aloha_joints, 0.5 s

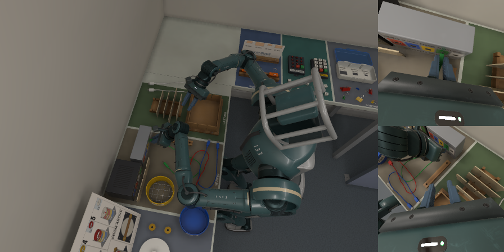R joints 52 68 -35 127 -90 73 -1, 427 -199 188, 39 51 -77, 80 -61 0, 30. L joints 75 5 -86 84 -144 82 78, 565 -54 59, 64 -2 -77, -3 -100 0, 10. Torso joints 304. Base. Camera 354 507 1221, 4 -50 -87, -99 -15 4
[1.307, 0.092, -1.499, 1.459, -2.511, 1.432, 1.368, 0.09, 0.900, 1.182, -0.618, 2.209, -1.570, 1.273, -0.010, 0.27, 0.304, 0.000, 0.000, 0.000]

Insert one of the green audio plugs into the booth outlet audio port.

[1.312, 0.072, -1.495, 1.377, -2.517, 1.379, 1.332, 0.00, 0.899, 1.177, -0.621, 2.199, -1.571, 1.273, -0.017, 0.27, 0.304, 0.000, 0.000, 0.000]
